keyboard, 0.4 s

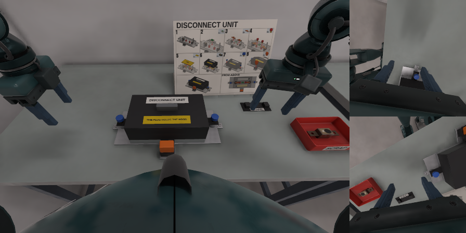R 253 284 271, 0 100 0, -98 0 21, 70. L -305 283 263, 0 100 0, -1 0 100, 70. Base. Head 0 50. Camera 458, 0 77 64, 100 0 0

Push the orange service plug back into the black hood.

esc
